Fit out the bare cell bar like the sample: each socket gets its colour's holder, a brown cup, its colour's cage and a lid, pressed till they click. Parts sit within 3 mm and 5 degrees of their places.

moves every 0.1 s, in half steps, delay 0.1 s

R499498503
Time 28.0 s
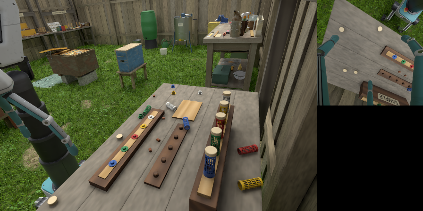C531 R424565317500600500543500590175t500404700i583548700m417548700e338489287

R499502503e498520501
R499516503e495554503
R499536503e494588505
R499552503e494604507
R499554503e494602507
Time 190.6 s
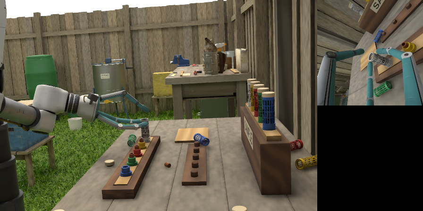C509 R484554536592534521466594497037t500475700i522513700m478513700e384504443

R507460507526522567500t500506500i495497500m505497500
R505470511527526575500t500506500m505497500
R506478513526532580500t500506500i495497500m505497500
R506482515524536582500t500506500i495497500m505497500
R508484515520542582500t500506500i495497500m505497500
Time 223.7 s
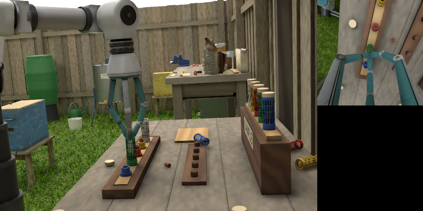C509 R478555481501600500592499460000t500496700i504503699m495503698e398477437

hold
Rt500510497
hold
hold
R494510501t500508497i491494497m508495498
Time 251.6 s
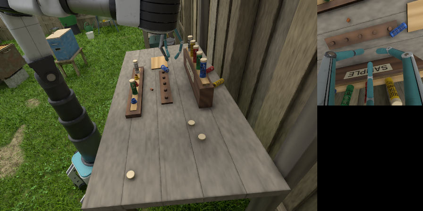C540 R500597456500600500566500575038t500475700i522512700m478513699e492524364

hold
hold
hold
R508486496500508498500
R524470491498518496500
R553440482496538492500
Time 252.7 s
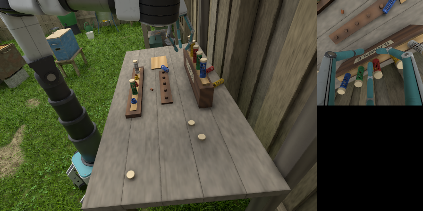C540 R518580449508600496590495543038t500475700i522512700m478513699e493517363

R624452459501588476500e504482508
R628476457503588474500e504490510
R626492457505586474500e502496508
R620506459507582474500
R595528468505566478500
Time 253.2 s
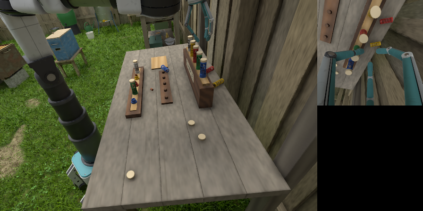C540 R544573441518598490597480486038t500475700i522512700m478513699e493515365

R567554477505546482500
R543580488503526488500
R528596493
R522606497500504498500
R520610501500500502500
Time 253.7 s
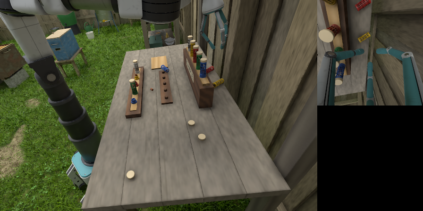C540 R557585437524596486588473461038t500475700i522512700m478513699e493521368

R516612501500500508500e497536530
R510612500499500512500
R506608500499500516500
R502602500499500518500
R500580500499500516500
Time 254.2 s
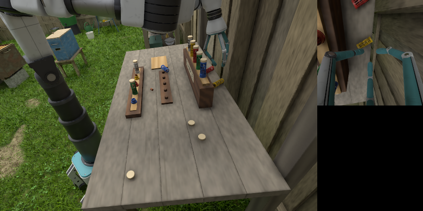C540 R560607437517598486590479461038t500475700i522512700m478513699e492528374

R498556500
R498530500502500506500
R496512500
hold
hold
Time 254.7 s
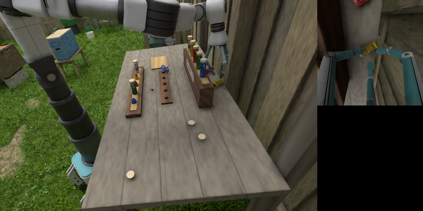C540 R560617437510599486591485461038t500475700i522512700m478513699e492531378

hold
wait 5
R502504504
R510514508
R523534517
R533550521
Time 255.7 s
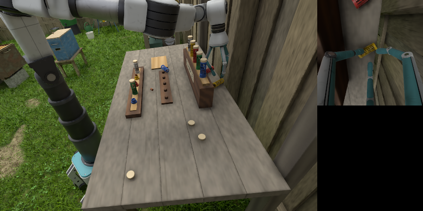C540 R561619438510599486591485461038t500475700i522512700m478513699e491532381

R531554519
R521550515
R510536506
R502524502t500503500i497499500m502499500
Rt500505500i495498500m506496500
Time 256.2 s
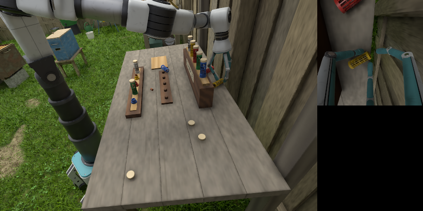C540 R566629441510599486591485461037t500476700i521512700m478513699e489536392

Rt500505500i496498500m503498500
Rt500505500i496497500m504498500
Rt500504500i496498500m504498500
Rt500502499i498499499m502498499
Rt500505498i494497498m507495498
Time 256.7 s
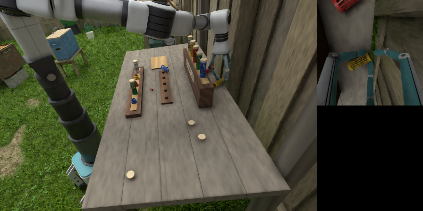C540 R566629441510599486591485461025t500481700i515509699m483511700e489536392

Ri495497498m507494497
Rt500506498i495497498
R496490500m506493498
R494480500500500498500
R488458499500500496500e509482474
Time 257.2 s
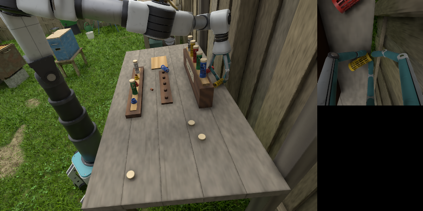C540 R566629441510599486591485461019t500483699i509505697m484511699e489536392

R480438497500500492500e514474451
R472416497501500488500e515466433
R468402497501500484500t500505499m505492497
R470390499501500486500
R472384499501500488500
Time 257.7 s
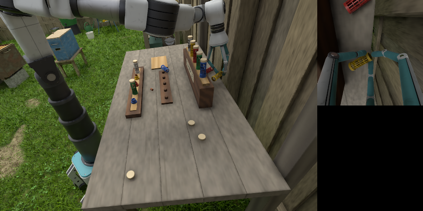C540 R562614441518597487589478461019t500482699i509505697m484511699e492530379

R474382499
R476384499500500494500
R476384499e507458476
R474384499498500494500e507458480
R474382499e507456484
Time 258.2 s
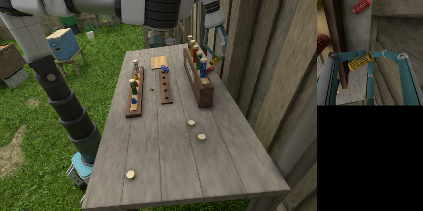C540 R559592441523596487588474461019t500482699i509505697m484511699e493522372

R474386499500500498500
R468394501502494504500
R456408504505484512500
R425432511513468525500m505491498
R395458518519452535500
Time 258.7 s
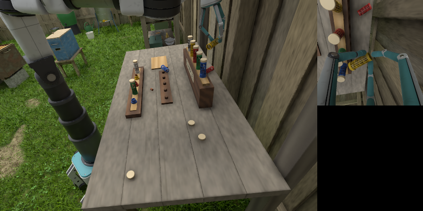C540 R551573442520598491592478466019t500482699i509505697m484511699e494515368

R371478521526438541500
R357490522534432543500e485500429
R351496524540428544500e481500423
R347498524544428542500
R347500526551428536500
